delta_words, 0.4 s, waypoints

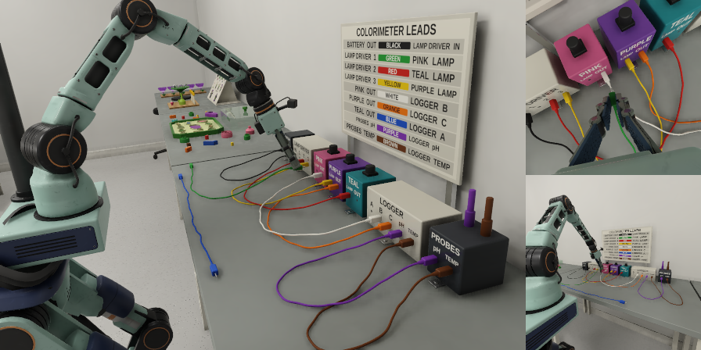R 68 387 1203, 41 91 2, 4 0 -100, 13. Base. Camera 1266, -2 33 94, 100 7 0

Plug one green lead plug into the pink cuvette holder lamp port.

R right 21 down 19 away 41 ccw 10 close 13 B500500500
